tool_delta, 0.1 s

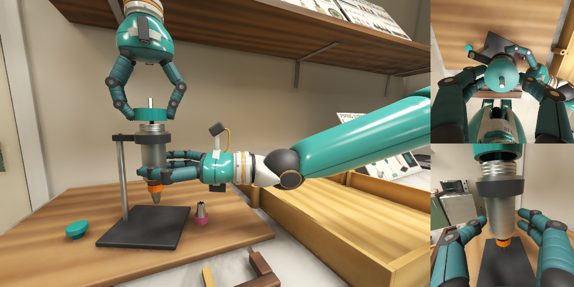R -112 84 284, -99 1 11, 11 0 99, 53, tips 0 -36 146, 12 35 147, -12 35 147. L -118 -20 283, 0 100 2, 95 -1 30, 49, tips 0 33 145, 12 -34 147, -12 -32 146. Base. Head -10 8. Camera 226, 0 14 99, 100 0 0

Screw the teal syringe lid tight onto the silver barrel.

R500500500500500500498t500502500i500498500m500498500 L500500504500500489485t500486497i500512498m500511498 B500500500 E500500
